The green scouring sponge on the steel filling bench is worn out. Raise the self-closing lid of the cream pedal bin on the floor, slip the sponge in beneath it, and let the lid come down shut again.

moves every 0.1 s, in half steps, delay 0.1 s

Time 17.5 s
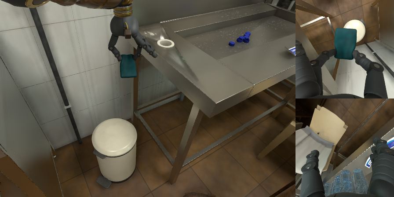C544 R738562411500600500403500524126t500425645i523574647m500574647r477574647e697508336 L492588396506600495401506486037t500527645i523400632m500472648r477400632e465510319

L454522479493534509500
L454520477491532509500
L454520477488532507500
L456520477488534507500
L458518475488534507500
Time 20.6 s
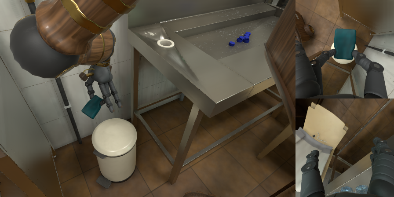C544 R737590411500600500403500524126t500425645i523574647m500574647r477574647e696533336 L463628380482595475418500557037t500527645i523400632m500472648r477400632e467538317

R500540500e500542500 L500542500e498542500
R500542500e500542500 L500542498e500542500
R500542500e500542500 L500540498e500540500
R500542498e500542500 L500542500e500542500
R500540498e500542500 L500540500e500540500
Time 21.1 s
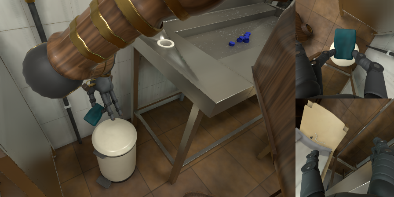C544 R738601411500600500403500524126t500425645i523574647m500574647r477574647e696545336 L463640380482595475418500557037t500527645i523400632m500472648r477400632e467550317

R500538500e500540500 L500538500e498538500
R500540500e500540500 L500540500e498540500
R500542500e500542500 L500542500e500542500
R500542500e500542500 L500542500e500542500
R500540500e500542500 L500540500e498540500
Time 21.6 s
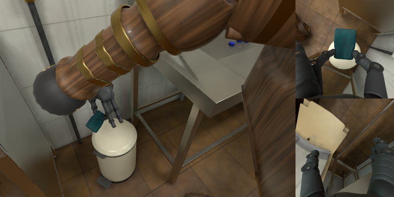C544 R738613411500600500403500524126t500425645i523574647m500574647r477574647e696556336 L463651380482595475418500557037t500527645i523400632m500472648r477400632e467561317

R500542498e500542500 L500542500e500542500
R500540498e500542500 L500540500e500540500
R500540500e500540500 L500540500e500540500
R500538500e500540500 L500538500e498538500
R500538500e500540500 L500540498e498538500
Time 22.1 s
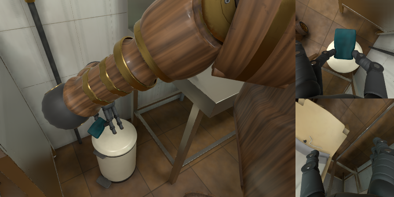C544 R738623411500600500403500524126t500425645i523574647m500574647r477574647e696568336 L463662380482595475418500557037t500527645i523400632m500472648r477400632e467573317

R500540500e500542500 L500540498e498540500
R500538500e500542500 L500538500e498538500
R500534500e502542500 L500532500e494534500
R500526500e502538500 L500526500e492528501
R500518498e502526500 L500518500e496520500
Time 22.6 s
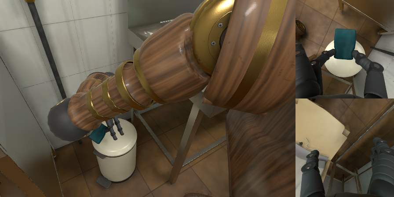C544 R737634411500600500403500524126t500425645i523574647m500574647r477574647e696579336 L463673380482595475418500558037t500527645i523400632m500472648r477400632e466583317

R500508500e500510500 L500510500e500510500
hold
L500502500500500498500
hold
hold
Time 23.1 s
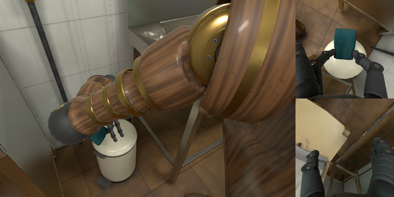C544 R738637411500600500403500524126t500425645i523574647m500574647r477574647e697582336 L463676380482595475418500557037t500527645i523400632m500472648r477400632e465586317

hold
L493520486
L486542473
L477560462502500500500
L473570456
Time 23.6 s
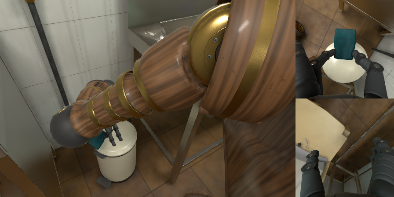C544 R737637411500600500403500524126t500425645i523574647m500574647r477574647e697582336 L461682377483595475418500557037t500527645i523400632m500472648r477400632e467587315

L472576452504502498500
L474576454
L473578456504500498500
L477580462506500498500
L482584473508500495500
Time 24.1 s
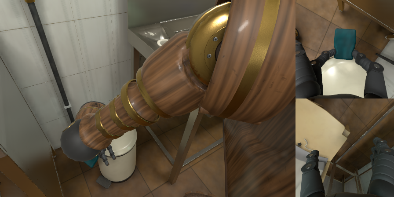C544 R737637411500600500403500524126t500425645i523574647m500574647r477574647e697582336 L453703364485596477418501558037t500527645i523400632m500472648r477400632e472594311

L487586485510500493500
L492578495510500495500
L496564500508500495500
L498546502506500498500
L500532500504500500500
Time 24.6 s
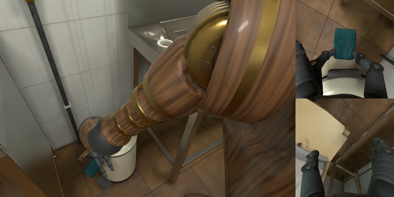C544 R737637411500600500403500524126t500425645i523574647m500574647r477574647e697582336 L451723362490598484418501558037t500527645i523400632m500472648r477400632e484603319

L500516500
hold
hold
hold
L505498510
L509496517
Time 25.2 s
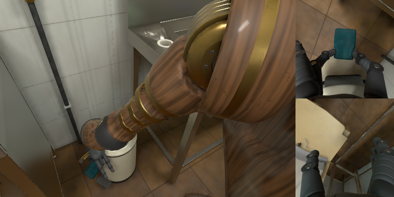C544 R737637411500600500403500524126t500425645i523574647m500574647r477574647e697582336 L451727362490598486418500558037t500527645i523400632m500472648r477400632e487604324

L512496521
L511498519
L511500517
L509498513
L506488506
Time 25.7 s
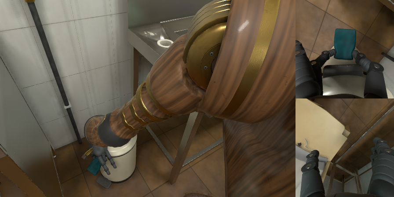C544 R737637411500600500403500524126t500425645i523574647m500574647r477574647e697582336 L453726367490598486418500558037t500527645i523400632m500472648r477400632e489605327

L506472500
L506450502t500497499
L508430505502500498500t500494499
L511420511504500498500t500491498
L513416519508500495500t500490498
